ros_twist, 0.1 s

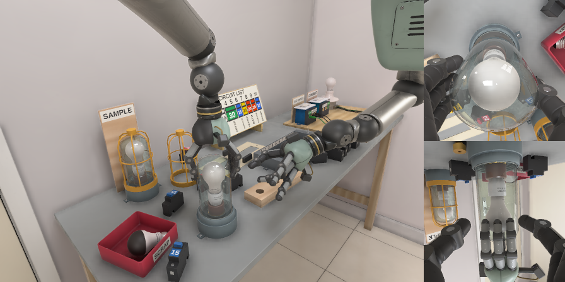R 345 116 149, 61 71 -34, -76 65 -1, 57, tips 0 -38 145, 23 100 131, 0 36 146, -23 99 132. L 420 214 172, 0 0 -100, 60 80 0, 82, tips 0 50 145, 23 -43 146, 0 -49 146, -23 -44 146. Base. Camera 34 656 494, 61 -70 -38, -77 -63 -6

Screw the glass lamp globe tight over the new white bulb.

right_twist: {linear: {x: 0.000, y: 0.000, z: 0.000}, angular: {x: 0.00, y: 0.00, z: 0.00}}
right_gripper: {position: 0.057}
right_thumb: {thumb_x: 0.000, thumb_y: 0.000, thumb_z: 0.000}
right_index: {index_x: 0.000, index_y: 0.000, index_z: 0.000}
right_middle: {middle_x: 0.000, middle_y: 0.000, middle_z: 0.000}
right_ring: {ring_x: 0.000, ring_y: 0.000, ring_z: 0.000}
left_twist: {linear: {x: 0.003, y: 0.004, z: 0.006}, angular: {x: 0.09, y: 0.03, z: -1.84}}
left_gripper: {position: 0.067}
left_thumb: {thumb_x: 0.000, thumb_y: 0.000, thumb_z: 0.000}
left_index: {index_x: 0.000, index_y: 0.000, index_z: 0.000}
left_middle: {middle_x: 0.000, middle_y: 0.000, middle_z: 0.000}
left_ring: {ring_x: 0.000, ring_y: 0.000, ring_z: 0.000}
cmd_vel: {linear: {x: 0.000, y: 0.000}, angular: {z: 0.00}}
